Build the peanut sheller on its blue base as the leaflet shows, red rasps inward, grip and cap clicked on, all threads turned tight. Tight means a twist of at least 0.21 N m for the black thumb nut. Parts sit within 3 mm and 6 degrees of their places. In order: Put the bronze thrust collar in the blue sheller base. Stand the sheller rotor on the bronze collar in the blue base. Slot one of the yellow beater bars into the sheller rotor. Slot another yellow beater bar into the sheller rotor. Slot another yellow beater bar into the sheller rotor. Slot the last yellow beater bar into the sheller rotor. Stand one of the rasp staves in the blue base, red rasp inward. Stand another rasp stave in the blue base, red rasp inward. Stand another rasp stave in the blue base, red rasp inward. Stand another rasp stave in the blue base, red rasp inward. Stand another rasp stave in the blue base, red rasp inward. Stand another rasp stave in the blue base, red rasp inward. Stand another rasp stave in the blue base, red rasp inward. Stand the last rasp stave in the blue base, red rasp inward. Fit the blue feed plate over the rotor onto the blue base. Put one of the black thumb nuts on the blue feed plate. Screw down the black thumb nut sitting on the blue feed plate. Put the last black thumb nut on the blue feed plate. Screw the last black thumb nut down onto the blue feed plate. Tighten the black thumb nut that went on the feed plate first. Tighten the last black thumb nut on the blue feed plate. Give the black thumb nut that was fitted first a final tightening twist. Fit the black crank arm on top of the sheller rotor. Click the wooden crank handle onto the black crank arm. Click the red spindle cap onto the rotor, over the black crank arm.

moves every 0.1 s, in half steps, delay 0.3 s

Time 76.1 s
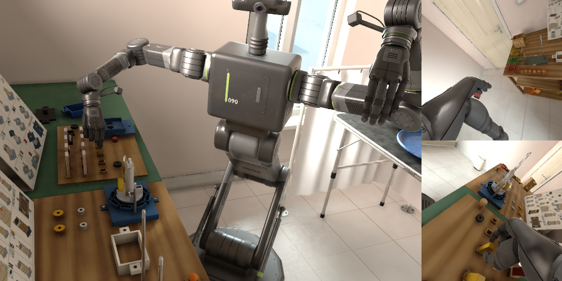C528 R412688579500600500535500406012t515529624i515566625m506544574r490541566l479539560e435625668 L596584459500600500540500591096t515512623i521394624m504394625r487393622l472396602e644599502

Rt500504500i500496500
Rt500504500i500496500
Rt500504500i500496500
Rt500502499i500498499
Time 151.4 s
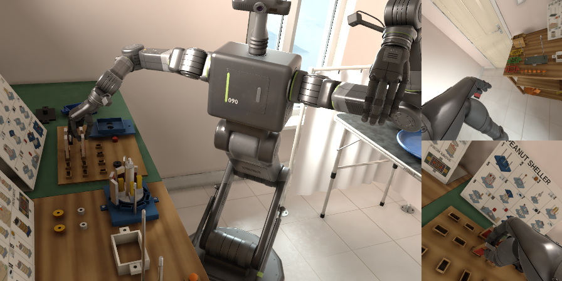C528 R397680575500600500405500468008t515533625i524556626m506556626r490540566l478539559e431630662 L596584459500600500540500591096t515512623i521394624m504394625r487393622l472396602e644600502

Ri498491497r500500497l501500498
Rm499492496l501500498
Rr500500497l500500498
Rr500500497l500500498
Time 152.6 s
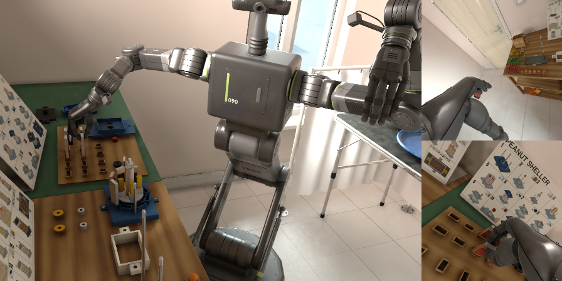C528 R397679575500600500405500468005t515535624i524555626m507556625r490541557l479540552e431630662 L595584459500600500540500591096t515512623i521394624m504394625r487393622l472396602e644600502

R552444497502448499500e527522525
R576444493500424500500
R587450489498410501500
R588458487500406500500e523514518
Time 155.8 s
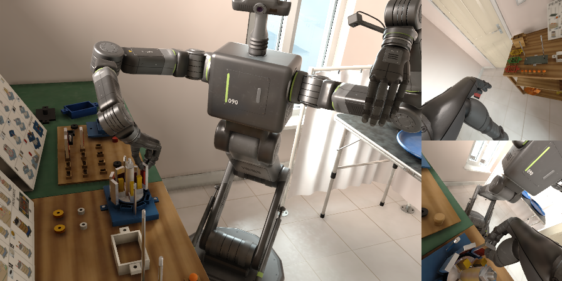C528 R461671521502600502573498569005t515535624i524555626m507556625r490543556l478542551e423605571 L596584459500600500540500591096t515512623i521394624m504394625r487393622l472396602e644600502

R499498503
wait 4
R497498505
hold
hold
hold
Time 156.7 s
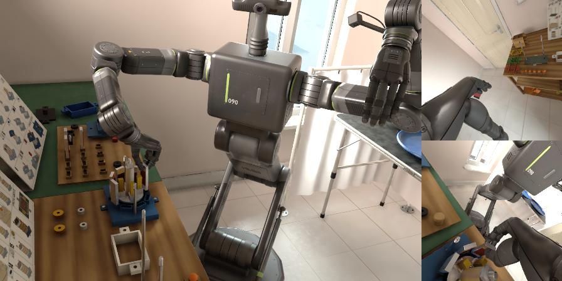C528 R461672521502600501573498569005t515535624i524555626m507556625r490543556l478542551e423605571 L596584459500600500540500591096t515512623i521394624m504394625r487393622l472396602e644600502

R501498504501502502500
R503500503501504502500
R503502501501504502500
R501504502
R501504502
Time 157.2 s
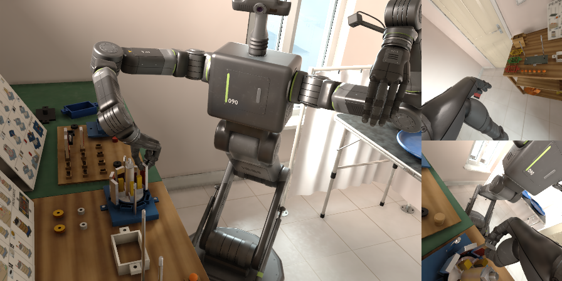C528 R461672522501600502573498568005t515535624i524555626m507556625r490543556l478542551e423605571 L596584459500600500540500591096t515512623i521394624m504394625r487393622l472396602e644600502

R501504504
R503504503
R503504503
R501508502
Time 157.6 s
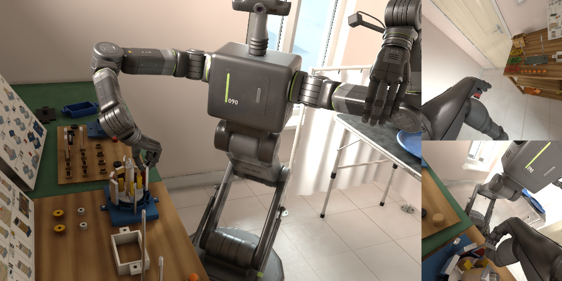C528 R462673522500600502574498567005t515535624i524555626m507556625r490543556l478542551e423606571 L596584459500600500540500591096t515512623i521394624m504394625r487393622l472396602e644600502

R498512501
R496510501
hold
hold
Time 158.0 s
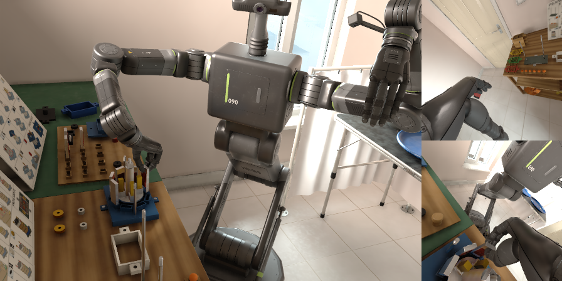C528 R462674522500600502574498567005t515535624i524555626m507556625r490543556l478542551e423607571 L596584459500600500540500591096t515512623i521394624m504394625r487393622l472396602e644600502

hold
R501502502
R501506502t502513496i498493497m499494497
Rt501504499i499498499m500498499
R499500503t500499500i500501500m500501500
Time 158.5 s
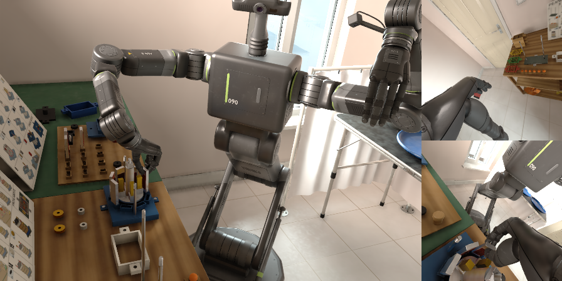C528 R462676522500600502574498567005t515535624i524555626m507556625r490543556l478542551e423607571 L596584459500600500540500591096t515512623i521394624m504394625r487393622l472396602e644600502

Rt500499500i500501500
Rt500498500i500502500m500502500
Rt500498500i500502500m500503500
Rt500497500i500503500m500504500
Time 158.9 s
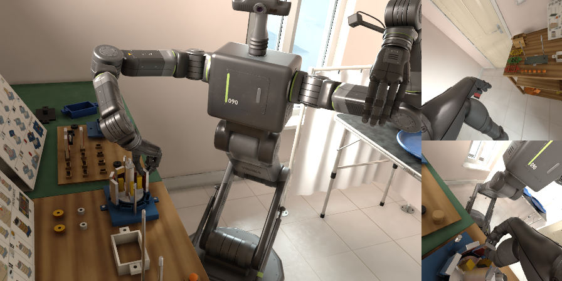C528 R462677522500600502574498567008t515534624i524557626m507557625r490543556l478542551e423608570 L596584459500600500540500591096t515512623i521394624m504394625r487393622l472396602e644600502

Ri500505500m500504500r500499502l500499501
Rt500499500r500499504l501498502
Rr500498502
Rr500500502
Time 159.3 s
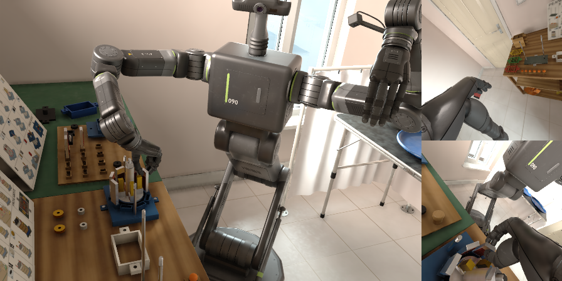C528 R462677522500600502574498567014t515531624i523559626m507560625r490543556l478542551e423608570 L596584459500600500540500591096t515512623i521394624m504394625r487393622l472396602e644600502

Rr500500501l500500501
R499494503
R497468505500502500500e498482507
R492438507500510500500e493468522
R473422520500536500500l500500501e473466558
R450428534500566500500t500498500i500503500m500503500r500499503l501499502e459474598 Le500500500
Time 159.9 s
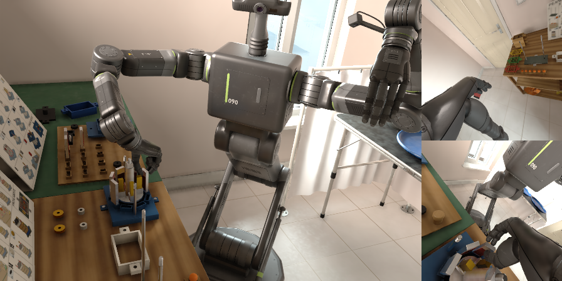C528 R462677522500600502574498567017t515531624i523563626m507562625r490542560l478540553e423608570 L596584459500600500540500591096t515512623i521394624m504394625r487393622l472396602e644600502

R431444545499586498500r500498503l501498503e454486632
R424462549499596498500t500498500r500498503l501498503e460500644
R424478551500598500500r500499503e472514647
R426482548501598502500t500499500l500500502e484522647
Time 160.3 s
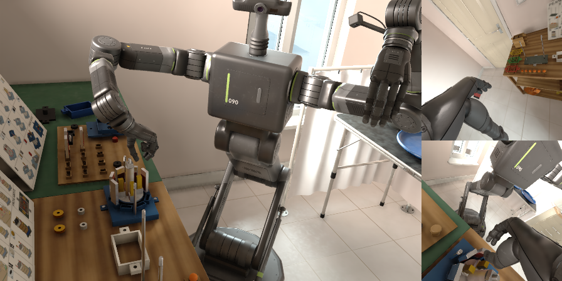C528 R457664525500600502588499548017t515531624i523563626m507563625r490541560l478540554e419602582 L596585458500600500540500591096t515512623i521394624m504394625r487393622l472396602e644600502

R427488548500598500500r500500502e497532640
R427492548498598501500
R427496548500598500500r500501501l500501501
R427498548501598502500
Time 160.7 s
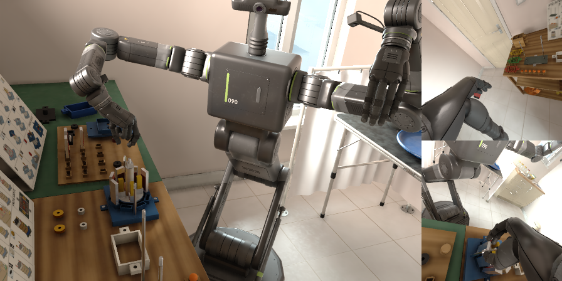C528 R442658535501600501598499482022t515529624i523566626m507565625r490540564l479538557e413604611 L595584459500600500540500591096t515512623i521394624m504394625r487393622l472396602e644600502

R425500547501600502500
R427504546501598502500
R427506546500598500500e538548576
R427508546500598500500e538546561
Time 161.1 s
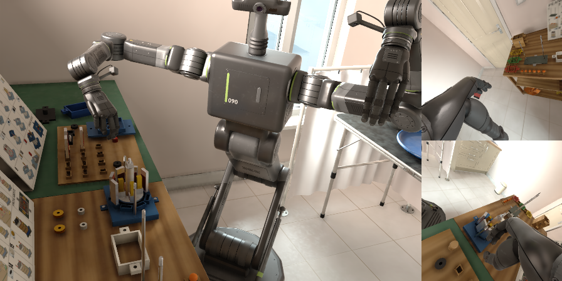C528 R427657544501600500564499423022t515528624i523566626m507565625r490540566l478539559e416614637 L595584459500600500540500591096t515512623i521394624m504394625r487393622l472396602e644600502

R427512546500598500500
R426514544503598501500
R425520547504600501500
R424520545503600501500e507508508
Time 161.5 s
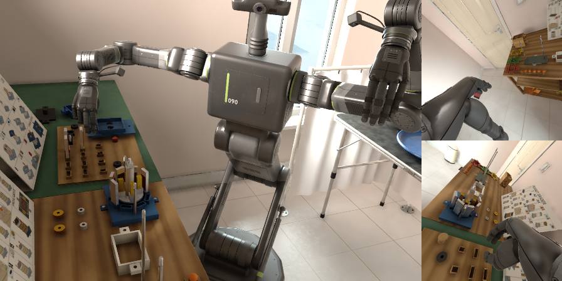C528 R411659554501600499499499400022t515528624i523566626m507565625r490541566l478539559e424624653 L595584459500600500540500591096t515512623i521394624m504394625r487393622l472396602e644600502

R426528544500600500500
R428536543500596500500
R446542533503572501500
R467542520504546501500
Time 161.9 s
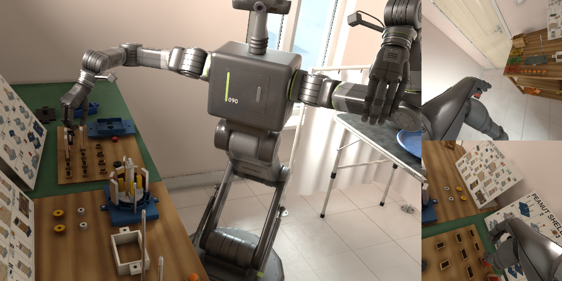C528 R396662563500600499436500423022t515528624i523566626m507565625r490541566l478539559e428627659 L596584459500600500540500591096t515512623i521394624m504394625r487393622l472396602e644599502

R485530507503522501500
R494518502
R500508500
R502504499
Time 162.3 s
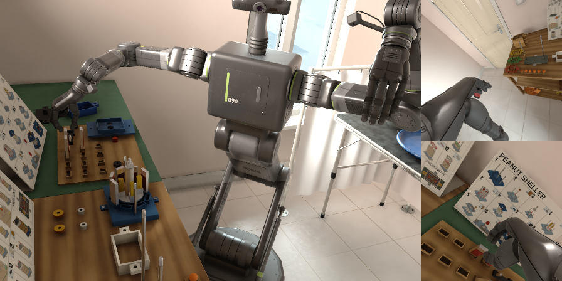C528 R385670570500600499406500465022t515528624i523566626m507565625r490541566l478539559e426625657 L595584459500600500540500591096t515512623i521394624m504394625r487393622l472396602e644599502

hold
hold
hold
hold
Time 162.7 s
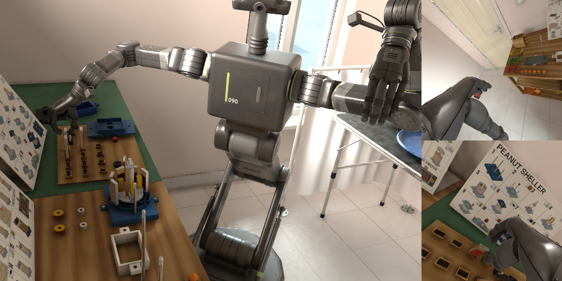C528 R384673571500600499405499469022t515528624i523566626m507565625r490541566l478539559e426625657 L595584459500600500540500591096t515512623i521394624m504394625r487393622l472396602e644599502

hold
R501498496
hold
R501500497
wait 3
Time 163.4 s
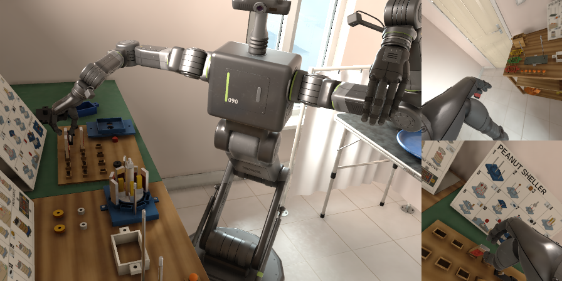C528 R385673570499600500405499468022t515528624i523566626m507565625r490541566l478539559e426624656 L595584459500600500540500591096t515512623i521394624m504394625r487393622l472396602e644599502

R499516498502498499500
R497532499
R497536499e499506496
R500526500e499504498
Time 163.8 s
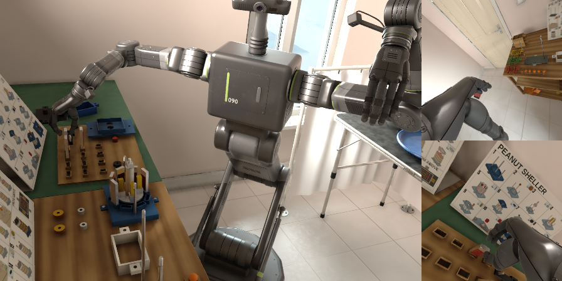C528 R385673570500600500405499468022t515528624i523566626m507565625r490541566l478539559e426624656 L595584459500600500540500591096t515512623i521394624m504394625r487393622l472396602e644599502

R500512500e500500500
hold
hold
Rt500503500i500496500m500497500
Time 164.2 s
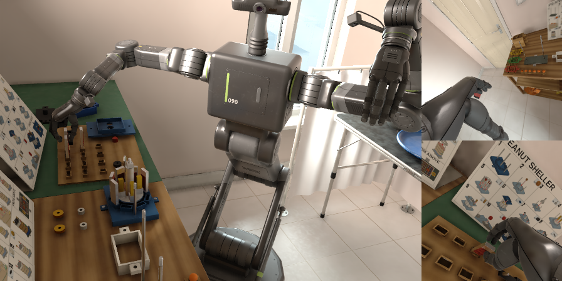C528 R384680570500600501405500468022t515528624i523566626m507565625r490541566l478539559e425625656 L595584459500600500540500591096t515512623i521394624m504394625r487393622l472396602e644600502

Rt500505500i500494500m500495500
Ri500494500
Rt500504500i500494500m500495500
Rt500504500i500494500m500495500
Rt500504500i500494500m500495500
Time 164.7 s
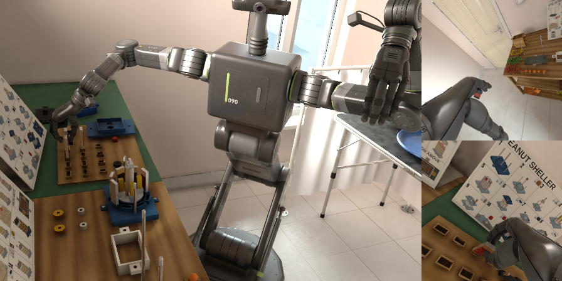C528 R384680570500600500405500468018t515530624i523563626m507563625r490541566l478539559e425624656 L595584459500600500540500591096t515512623i521394624m504394625r487393622l472396602e644600502

Rt500502500i500495500m500495500
Ri500497499m499499499
Rt501509497i499495498m499497498r500500499
Rt502516495i498493497m499495497r500500497l501500497
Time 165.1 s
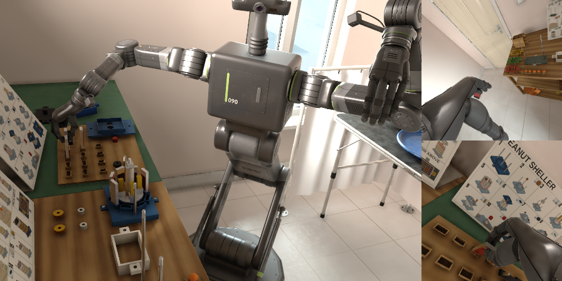C528 R384680570500600500405500468008t515534625i524557626m507557626r490541566l478539559e425624656 L595584459500600500540500591096t515512623i521394624m504394625r487393622l472396602e644600502

Rt502519493i498491496m500493496
Rr500500497
Ri498490496m499492496r500500497l501501498
Rm499492497l501501498
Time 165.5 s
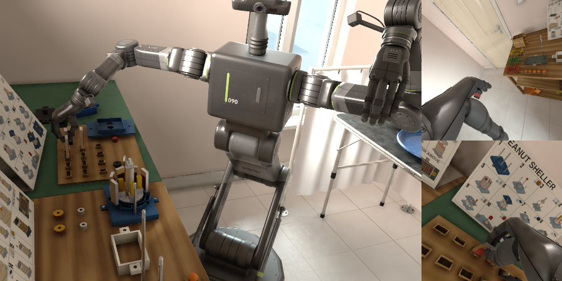C528 R384680570500600500405500468006t515535624i524555626m506556625r490541565l479539559e425624656 L595584459500600500540500591096t515512623i521394624m504394625r487393622l472396602e644600502

Rr500500497l500500498
Rr500500497l500500498
R499496498
R499492498r500501497l500501498
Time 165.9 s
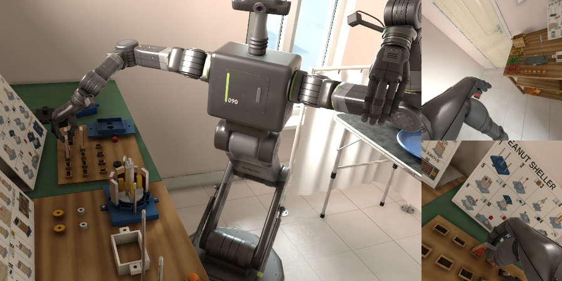C528 R384680570500600500405500468005t515536624i524555626m506556625r490541561l479540555e425624656 L595584459500600500540500591096t515512623i521394624m504394625r487393622l472396602e644600502

R502486499
R502480499
R508472499500496500500r499501499l500501499
R516458499500488500500
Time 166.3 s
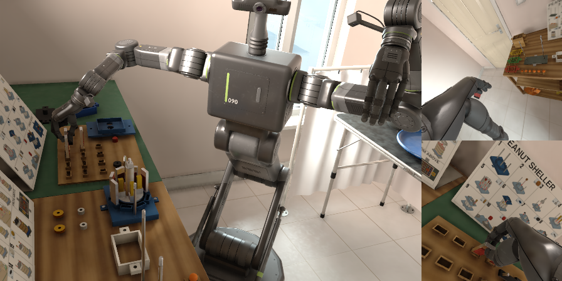C528 R384679570500600500405500468005t515536624i524555626m506556625r490541558l479540552e425624656 L595584459500600500540500591096t515512623i521394624m504394625r487393622l472396602e644600502

R543446496500470500500e518520521
R578440493500446500500r500501499
R606442488500428500500
R618448481500416500500e524518526
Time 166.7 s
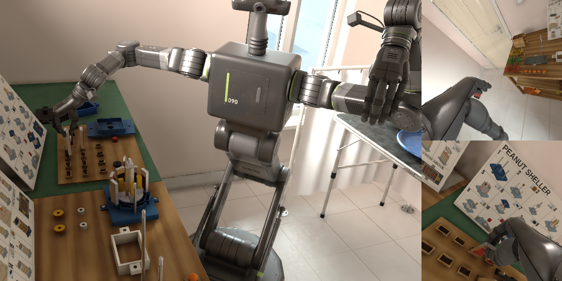C528 R387673570500600500407500462005t515536624i524555626m506556625r490542557l478541551e426625657 L595584459500600500540500591096t515512623i521394624m504394625r487393622l472396602e644600502

R619452472500410500500e511510513
R619456464499406498500e496502495
R614460455499406498500e480490477
R609462446499406498500e463476453
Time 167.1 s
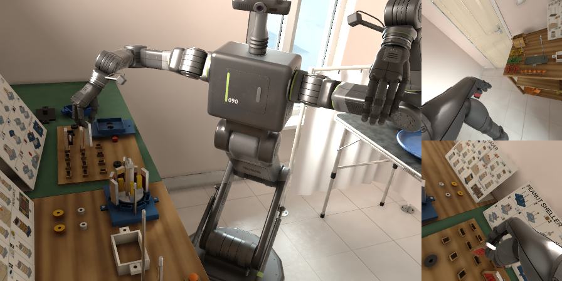C528 R408662567499600500438499422005t515536624i524555626m506556625r490543556l478542551e431629663 L596584459500600500540500591096t515512623i521394624m504394625r487393622l472396602e644600502

R602468440499404498500
R597472431499404498500
R590476423499406498500
R586480416501406497500
